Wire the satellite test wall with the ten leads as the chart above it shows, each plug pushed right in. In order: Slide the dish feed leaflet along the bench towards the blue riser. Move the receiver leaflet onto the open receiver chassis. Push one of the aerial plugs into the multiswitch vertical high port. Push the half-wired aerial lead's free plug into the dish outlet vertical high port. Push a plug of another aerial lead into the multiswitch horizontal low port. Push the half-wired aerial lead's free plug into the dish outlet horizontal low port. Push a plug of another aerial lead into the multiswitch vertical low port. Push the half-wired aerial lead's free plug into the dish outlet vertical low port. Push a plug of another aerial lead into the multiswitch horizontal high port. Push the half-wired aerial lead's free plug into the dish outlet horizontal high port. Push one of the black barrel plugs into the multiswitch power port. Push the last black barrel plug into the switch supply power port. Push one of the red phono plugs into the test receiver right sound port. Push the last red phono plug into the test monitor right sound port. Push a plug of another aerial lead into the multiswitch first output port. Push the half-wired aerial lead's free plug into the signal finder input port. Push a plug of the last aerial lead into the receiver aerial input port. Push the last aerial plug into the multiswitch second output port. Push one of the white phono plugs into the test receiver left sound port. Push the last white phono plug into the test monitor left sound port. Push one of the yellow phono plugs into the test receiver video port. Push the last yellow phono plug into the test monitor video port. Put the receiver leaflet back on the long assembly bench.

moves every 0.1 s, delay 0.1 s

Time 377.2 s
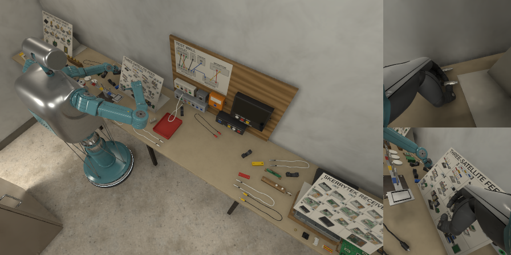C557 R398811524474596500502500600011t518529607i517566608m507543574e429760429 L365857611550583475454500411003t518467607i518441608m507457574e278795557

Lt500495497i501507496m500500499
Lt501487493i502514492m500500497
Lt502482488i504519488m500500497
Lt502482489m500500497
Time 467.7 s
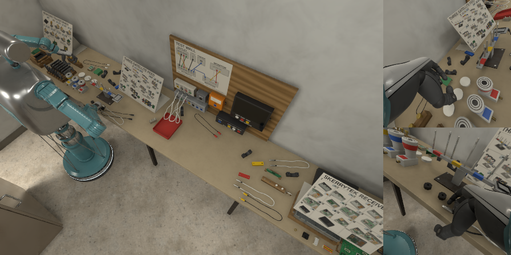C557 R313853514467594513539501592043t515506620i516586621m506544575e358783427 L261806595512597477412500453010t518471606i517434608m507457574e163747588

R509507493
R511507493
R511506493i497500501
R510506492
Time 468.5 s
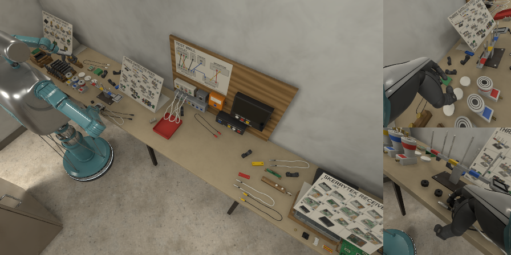C557 R317854511466593513537500593046t515506620i519590621m506544575e360779425 L261807595512597477412500453010t518471606i517434608m507457574e163747588

R500507500499499505500
R498507501499499505500i494495500
R498508500498500504500
R499508498
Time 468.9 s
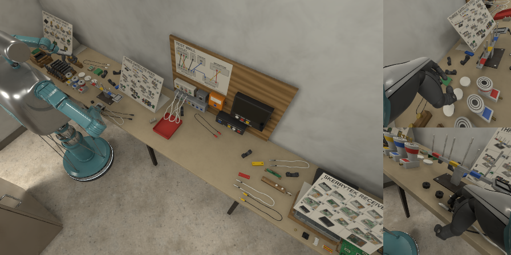C557 R316853512460591515533499594044t515506620i513588621m506544575e360778426 L262807595512597477412500453010t518471606i517434608m507457574e163747588

hold
hold
R500505497498500501500i499498501
R500502499499500500500t500502497i501499500
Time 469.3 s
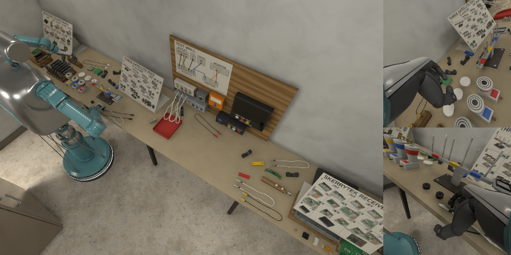C557 R316853512460590515534499594044t515506620i513587621m506544575e360779426 L261807595512597477412500453010t518471606i517434608m507457574e163747588

R499500501498501497500t500503499i502497500
R498498502497502494500t500508500i502492500m500500498
R497498503497503492500t501516500i502483498m500500497
R496499503496503491500t501518498i502482497m500500497
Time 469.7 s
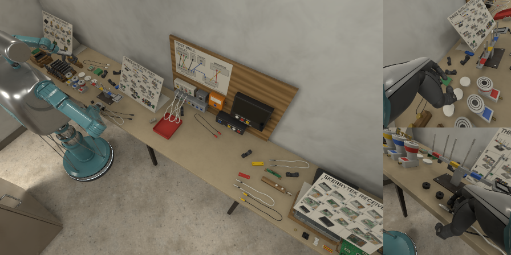C557 R316853513466593514535499594036t515512620i515582621m506544574e359780426 L262807595512597477412499453010t518471606i517434608m507457574e163747588

R496499503495503490500t502521495i503480494m500500497
R496499504495503490500t499487498i499513497m500500502e494515511
R496500504496503490500t499485495i499515494m500500503e493516512
R497501504496503490500t500496494i500501494
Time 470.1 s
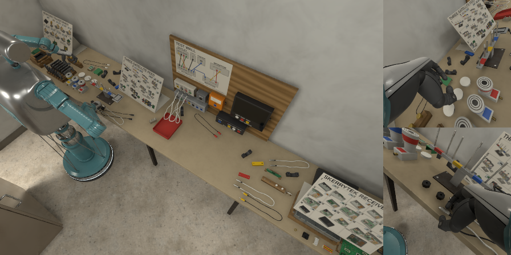C557 R315853514480598509539499592021t516522617i516572617m506543572e357786429 L262807595512597477412499453010t518471606i517434608m507457574e163747588

R498502504496502491500t502518491i503480492
R499503503496502493500t501510496i500498499
R500504503497501494500t500501495i500502497
R500504503497501493500t500497497i499504498
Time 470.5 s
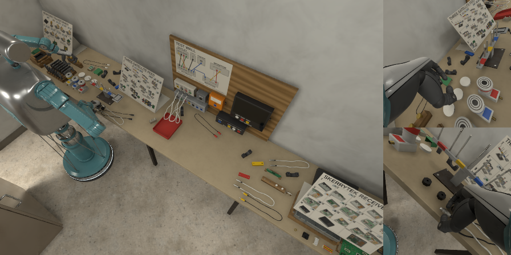C557 R314854515493600504543499590012t517528609i517567611m506544574e353792434 L262807595512597477412499453010t518471606i517434608m507457574e163747588

R500503502497501493500t500496497i500501497
R501503502497501494500t500500499i500499499
R501503502498501495500
R500503503498500496500t500502500i500497500
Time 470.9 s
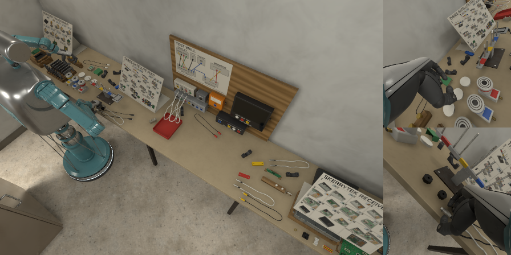C557 R315855516502600500544499590017t517525606i517570608m506544574e350796437 L261807595512597477412499453010t518471606i517434608m507457574e163747588

R500503502i500498499
R500503501500500499500t501506498i501494498m500500498
R501503500t501503500i500497500m500500501
R500502501t501504499i501496499m500500499
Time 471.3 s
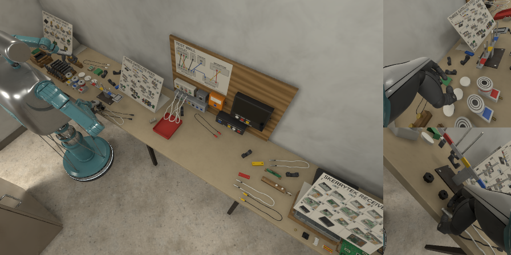C557 R315857517505600499544499590011t517528606i518565606m506544573e348798438 L262807595512597477412499453010t518471606i517434608m507457574e163747588

R500501501t500498501i500500501m500500501
Rt500501500i500497500
Rt500505498i501493498m500500497
Rt500503501i500496501m500500501
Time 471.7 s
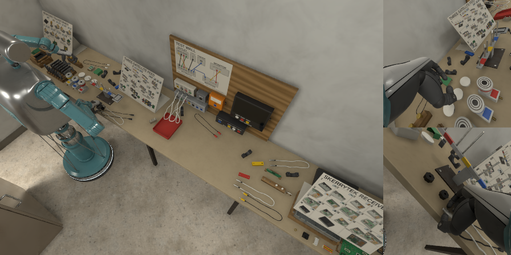C557 R315857517505600499544499590009t517530606i518563607m506543574e348798439 L262807595512597477412499453010t518471606i517434608m507457574e163747588

Rt500503501i500496501
Rt500502502i500497502
Rt500503500i500495500
Rt500501500i500495500
